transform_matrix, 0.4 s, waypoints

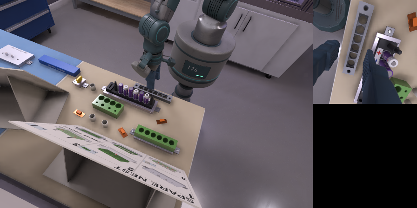R 452 -191 79, 1 8 -100, 99 -10 0, 48. Base. Camera 950 -111 605, -61 -5 -79, -26 95 14
matrix: 0.100 0.995 0.005 0.452 0.992 -0.100 0.082 -0.191 0.082 -0.003 -0.997 0.079; gripper: 0.048
base: 0.000 0.000 0.000

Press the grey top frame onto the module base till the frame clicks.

matrix: 0.100 0.995 0.000 0.448 0.995 -0.100 0.008 -0.182 0.008 -0.001 -1.000 0.056
